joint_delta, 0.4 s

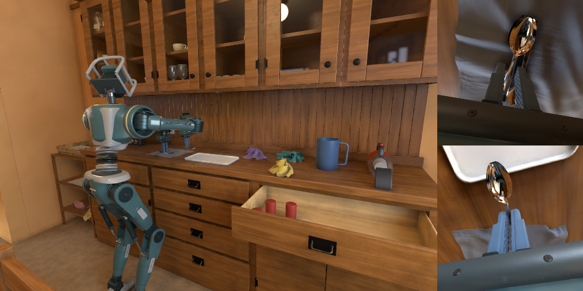R joints 80 30 -78 89 -99 96 143, 502 -126 260, 0 0 -100, -100 -8 0, 5. L joints 95 24 -108 94 94 -73 -23, 465 74 214, 1 -1 -100, 100 -3 1, 15. Torso joints 433. Base. Camera -770 -1289 599, 80 56 -20, 57 -82 -3

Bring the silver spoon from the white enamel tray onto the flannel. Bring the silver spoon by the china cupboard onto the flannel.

R500497500499500500502499 L504501503502503496500500 B500500500
